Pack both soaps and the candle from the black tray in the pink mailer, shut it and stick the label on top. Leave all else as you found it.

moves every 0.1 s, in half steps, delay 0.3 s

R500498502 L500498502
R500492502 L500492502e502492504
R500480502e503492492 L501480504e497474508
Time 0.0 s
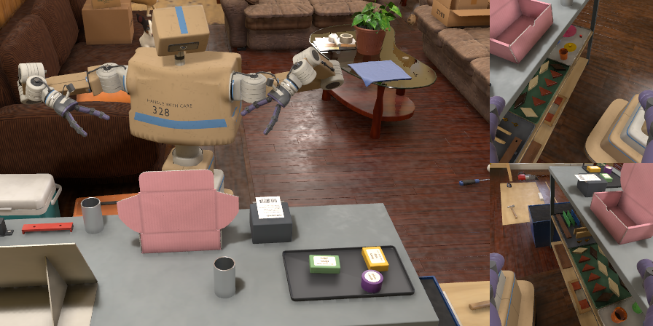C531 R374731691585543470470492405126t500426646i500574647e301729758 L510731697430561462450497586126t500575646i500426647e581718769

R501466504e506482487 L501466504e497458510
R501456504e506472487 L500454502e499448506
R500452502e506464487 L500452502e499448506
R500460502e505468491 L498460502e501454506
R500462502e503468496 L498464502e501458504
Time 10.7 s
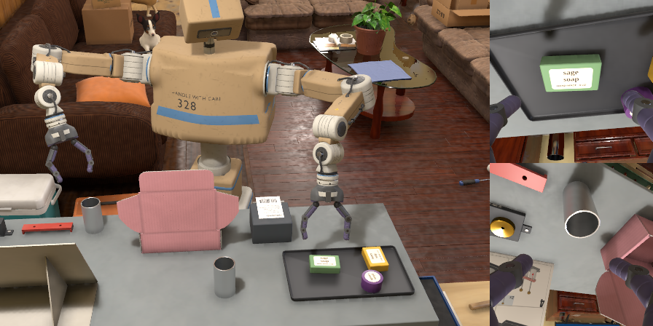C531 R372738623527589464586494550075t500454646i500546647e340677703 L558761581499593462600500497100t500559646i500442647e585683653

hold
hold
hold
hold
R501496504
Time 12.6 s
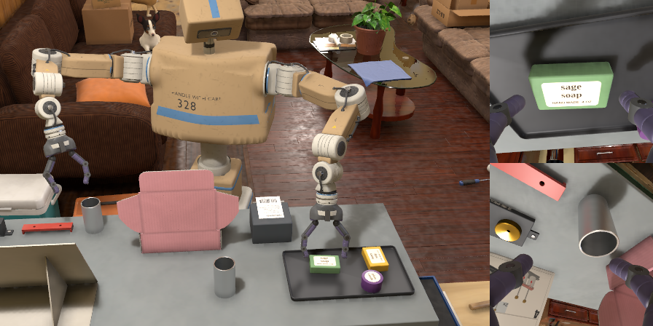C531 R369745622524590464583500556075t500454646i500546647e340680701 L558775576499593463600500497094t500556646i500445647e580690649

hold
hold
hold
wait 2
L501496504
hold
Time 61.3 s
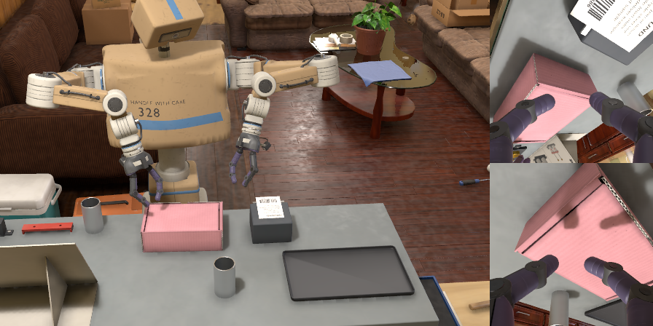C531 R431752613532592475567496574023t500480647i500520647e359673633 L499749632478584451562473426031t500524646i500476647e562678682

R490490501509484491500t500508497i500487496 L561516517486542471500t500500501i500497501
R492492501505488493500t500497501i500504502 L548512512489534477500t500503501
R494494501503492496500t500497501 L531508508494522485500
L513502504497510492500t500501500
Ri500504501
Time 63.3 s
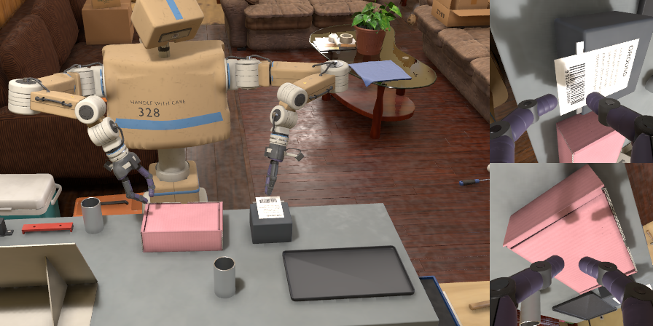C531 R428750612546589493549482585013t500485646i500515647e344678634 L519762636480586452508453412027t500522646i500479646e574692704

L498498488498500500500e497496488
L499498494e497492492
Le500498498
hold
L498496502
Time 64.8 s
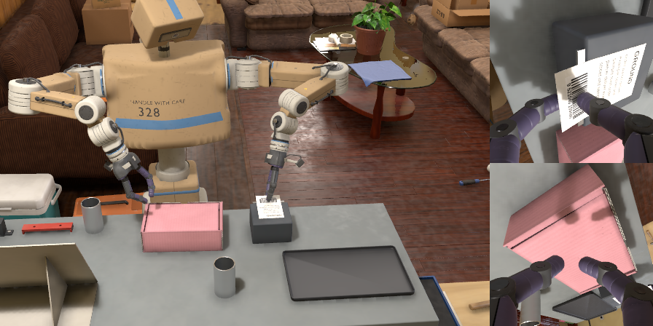C531 R428750612546589493549482585013t500485646i500515647e344678634 L519765634479585452507452413011t500513646i500485646e574693703

L497496506498500500500t500494497i500506497
Lt500490496i500509496
L499496506
Lt500494498i500503499
L499496504500500500500
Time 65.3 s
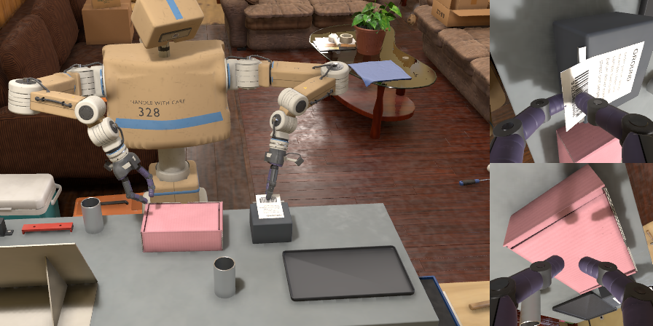C531 R428750612546589493549482585013t500485646i500515647e344678634 L519764635480584450507450414004t500511646i500490646e574693704

L498488502492500499500
L498478502484500498500t500493497i500506497
L498472500480500499500t500493497i500508496
L499468496477500497500t500493497i500509496
L499466492478500499500t500496499i500506498
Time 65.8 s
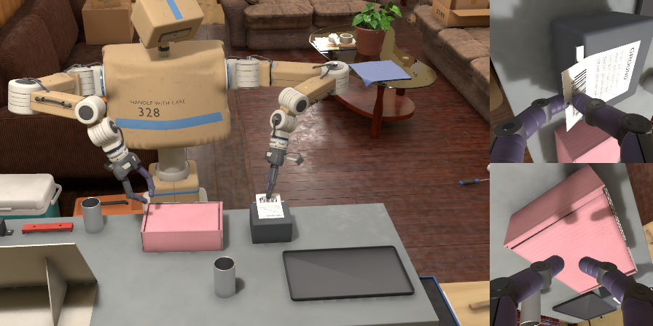C531 R428750612546589493549482585013t500485646i500515647e344678634 L519763635480582447507447415000t500508645i500491646e575694706

L498464488482500498500t500499500i500502500
L498460486488500500500i500501500e498482502
L500454484490500499500e499472496
L498448486e497472492
L495446491498502500500e495468489
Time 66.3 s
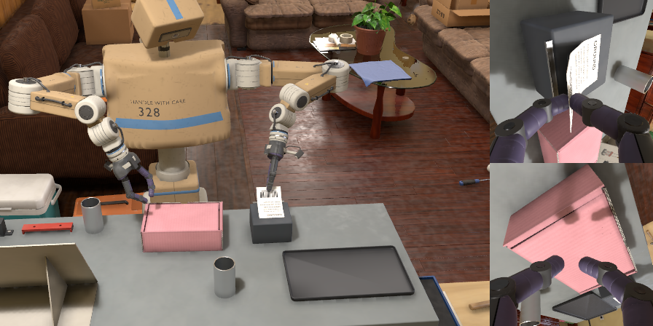C531 R428750613546589493549482585013t500485646i500515647e344678634 L520755633481572433506432426000t500506645i500492645e576695713

L479444491500514500500i500503499e494470487
L460450489500528500500
L439470483500542500500
L425490477500554500500
L420500474500560500500t500497499i500504499
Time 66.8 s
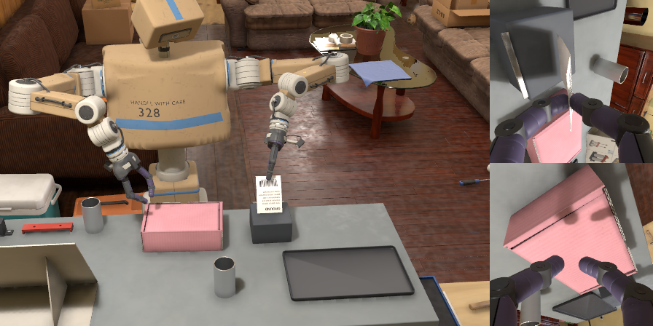C531 R428750612546589493549482585013t500485646i500515647e344678634 L518741629478568430503429429000t500506645i500492645e575687712

L422500474498560500500t500496499i500505498
L422500476498560500500t500495498i500507497
L422500476500560502500i500508497e461480418
L422502474500562502500t500494497i500509496
L422500474498562500500i500510496
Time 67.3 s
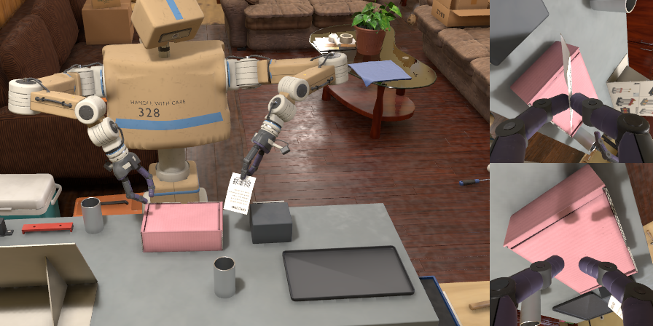C531 R428750612546589493549482585013t500485646i500515647e344678634 L498739623448569449469430436000t500506645i500492646e572683699

L420500474498560500500t500497499i500506498
L418500474498560500500t500499499i500502499
L418502474500558502500
L420502474500554502500
L431500479498546500500
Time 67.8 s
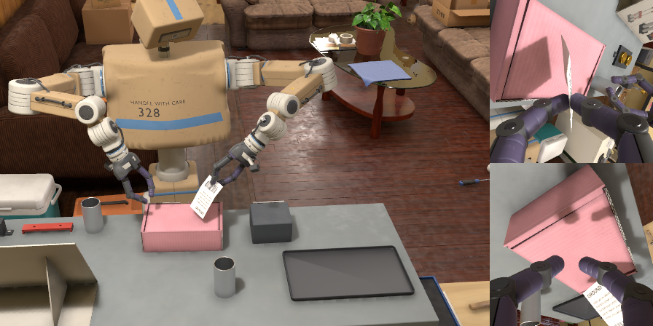C531 R428750612546589493549482585013t500485646i500515647e344678634 L477739616429569486439430464000t500506645i500493646e556679675

L450500486498534500500
L473498493500516500500
L492496499500504500500
L502496504498500500500
hold
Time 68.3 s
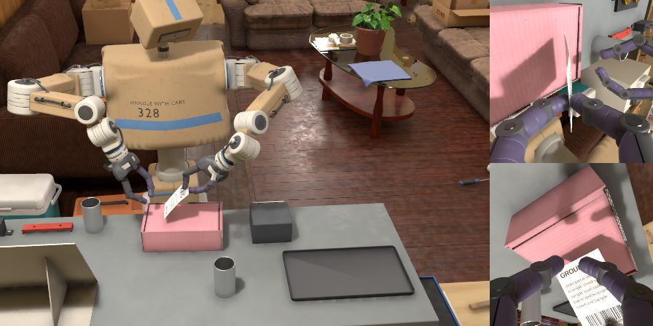C531 R427750612546589493549482585013t500485646i500515647e344678634 L458740610430568520430429496000t500506645i500492645e527678655

hold
hold
hold
hold
L502498504
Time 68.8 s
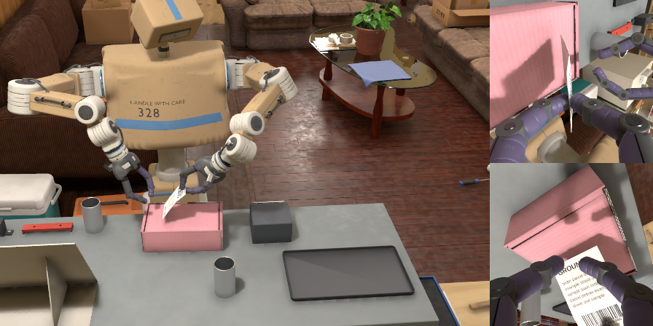C531 R428750612546589493549482585013t500485646i500515647e344678634 L457740610430568521430429497000t500506645i500492645e525678654

hold
hold
hold
L501518504t500498500
R502498504 L503538506
R521502503 L511544505
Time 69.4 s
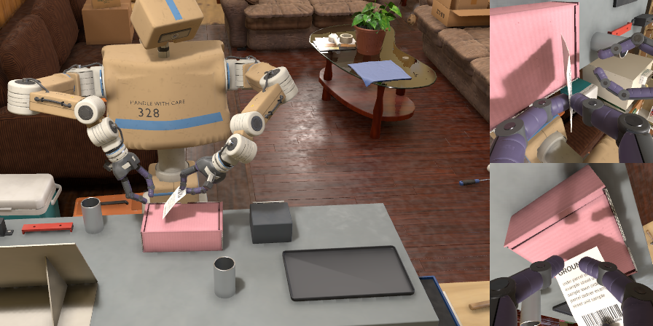C531 R428750612546589493549482585013t500485646i500515647e344678634 L457740610430569521430429497000t500506645i500492645e525678654

R543508505 L521538505i500503499
R565512506 L525534505t500498499i500504499
R577516506 L525530505
R579524506 L521532503
R573530507500500498500 L515532504t500497499
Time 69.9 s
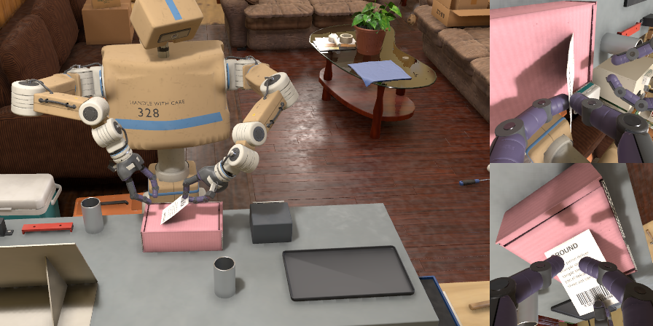C531 R432751613546589493549482585013t500485646i500515647e349678633 L459749610430568521430429497000t500506645i500492646e527683654

R553530505 L508528503
R531526504e534516498 L504524503
R512524502 L501514504
R502522502
R496520502
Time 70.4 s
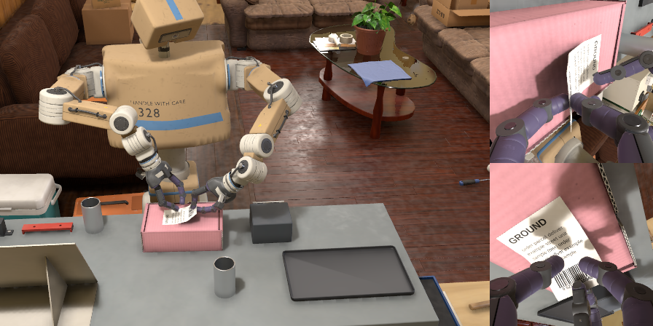C531 R452758614546589494549481585013t500485646i500515647e367684630 L464758610430568521430429497000t500506645i500492646e528688653

R497518504
R497516504t500497502
hold
R499514508t500494503
Rt500493504
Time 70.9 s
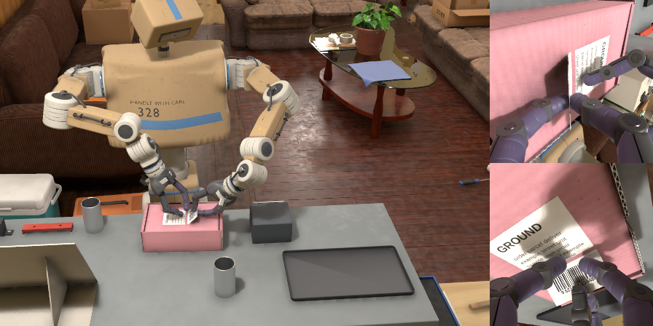C531 R453763613547588492549482585010t500488644i500515647e369686630 L464761610430569521430429497000t500506646i500492646e528689653

Rt500492504 Lt500498499
Rt500491504 L498492502501500494500t500499500i500501500
Rt500490505 L498490502500500488500t500501500i500499500
L496488502500500482500t500503500i500497500
Rt500489505 L496488502501500478500t500506500i500495500
Rt500488505 L498490502501500478500t500508500i500494499
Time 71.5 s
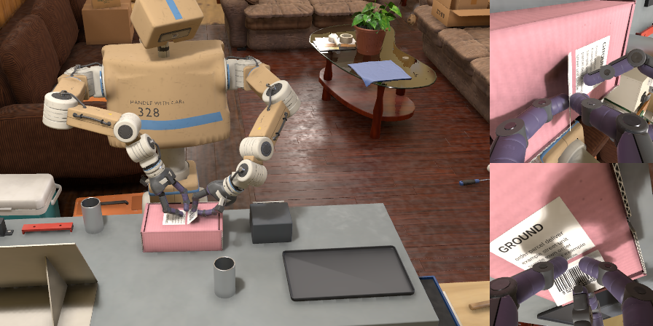C531 R453763613547588492549482585010t500488644i500515647e369686630 L464760610431570521428430497000t500506646i500492646e527688653

L500490502501500478500i500495499
Rt500487505 L502490502501500478500
Rt500486505 L504490503499500480500i500499498
L504490503500500482500
Rt500486505 L506492503500500486500
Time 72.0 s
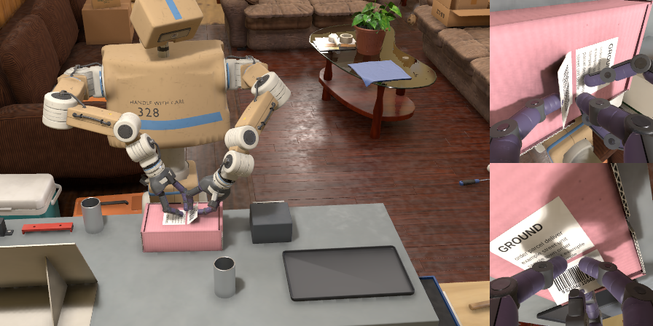C531 R453763613547588492549482585010t500488645i500515647e369686630 L463759610446581522416445497014t500514646i500483648e519681652

Rt500485505 L508492501i500501498
L508492501499498496500
Rt500484505 L510490501
Li500502499
Rt500484505 L510490503500500500500
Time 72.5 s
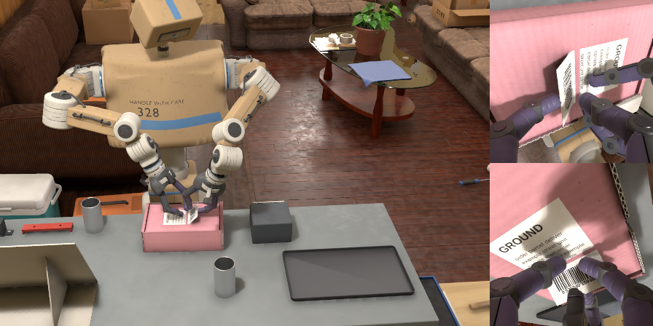C531 R453763613547588492549482586011t500487645i500515647e369686630 L463758610457587523410457497016t500515646i500482647e512677652

Rt500483505 L506494503i500502501
L502496502
L502496502
hold
Rt500484504
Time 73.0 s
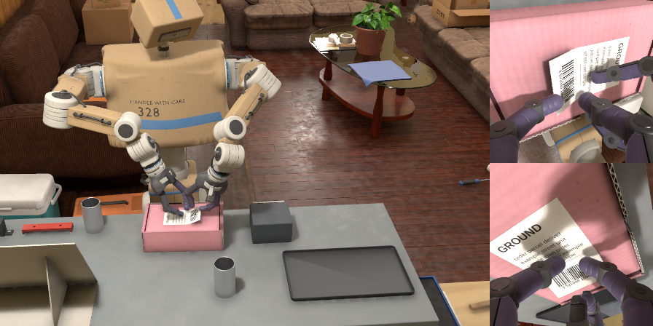C531 R454763613547588492549482586012t500486646i500515647e369686630 L465757610458588522410458496014t500515646i500484646e512676652

hold
hold
R497502504 L517482504t500513500i500488500
R501488504 L537466505500496500500t500525500i500476500
R514482502 L553460507500482500500t500531500i500468500
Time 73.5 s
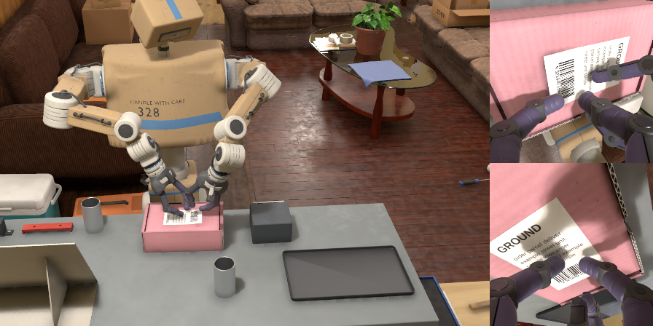C531 R454763613547588492549482586013t500486645i500515647e369686630 L466757610458588522410458496013t500515646i500485647e513676652

R531482504t500493502 L564460512500468500500
R543490507t500504500 L576458515500456500500
R543502507t500511497 L585458515500448500500
R529512504t500512497 L585458515502444500500
R510516503 L578460514502446500500
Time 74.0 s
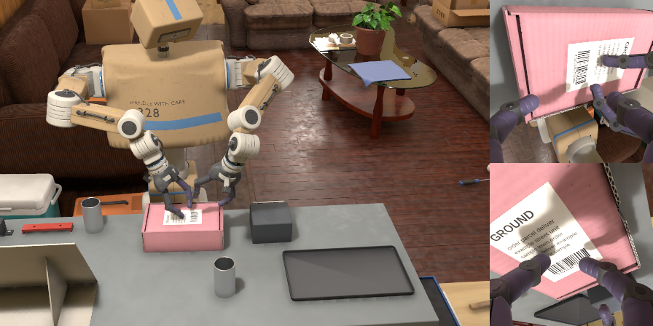C531 R457760614546588493549481585027t500471649i500515647e373684630 L476750611455588516411458484072t500545646i500457647e525670657

R498516500t500504499 L562466512502456500500
R494518503 L543476509500470500500
L523488505500484500500
L506494503
R497514508t500497502
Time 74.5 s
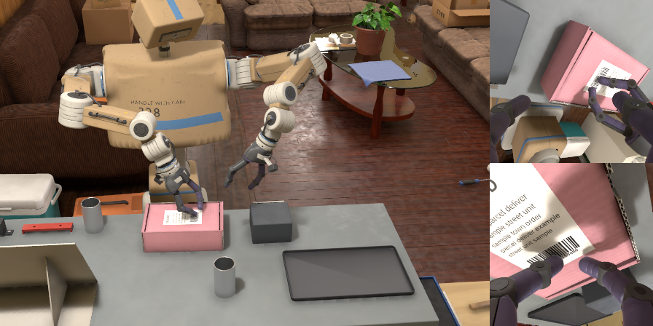C531 R464762614546588493549482585013t500485646i500515647e379687631 L498739614452588493429457444080t500548646i500452647e549666674

hold
Rt500496502
Rt500495503 L498498502
hold
Rt500494503 L496498501
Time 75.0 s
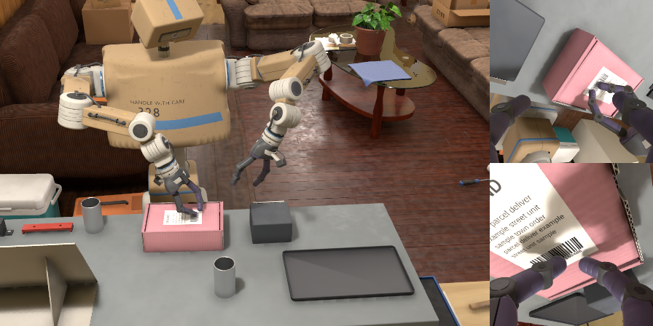C531 R464763613547588492549482585011t500487644i500515647e379687631 L501738614453588490433457439080t500548646i500452647e552666676

Rt500494503
hold
Rt500493503
Rt500493504
R497506508t500492504
R495494507
R476488505
R448486501e451486494
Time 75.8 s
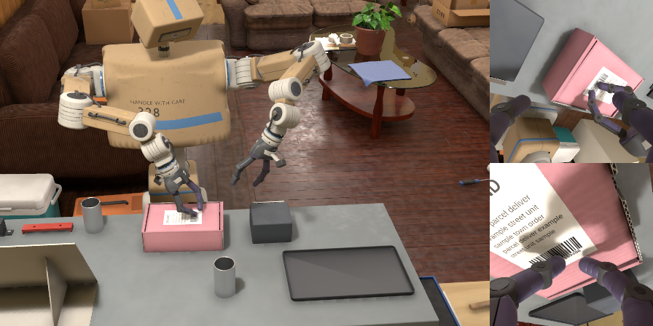C531 R464763614547588492549482585012t500486646i500515647e379687631 L501738614453588490433457439080t500548646i500452647e551666676

R444494501t500499500
R466508502t500504498
R486518502t500505497
R496518502t500504498
R497518504t500502499
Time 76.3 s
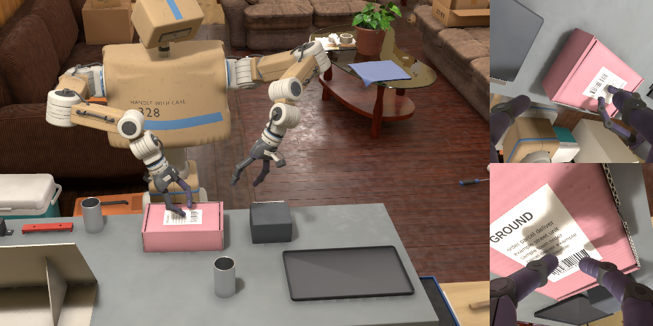C531 R455761614546588493549481585019t500479649i500515647e371685630 L501738614453588490433457439080t500548646i500452647e551665676

Rt500500501 L498498502
hold
Rt500497502
R499512510t500496503
R497504510
R495492511t500495503
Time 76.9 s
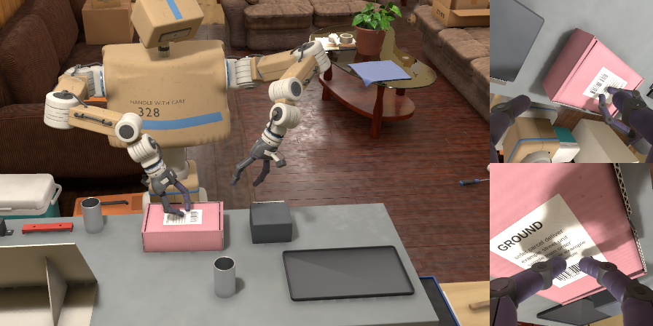C531 R454763613547588492549482585011t500487644i500515647e370686630 L501738614453588490433457439080t500548646i500452647e551666676

R479486507
R452484500
R445494499t500501499
R466510502
R486518502
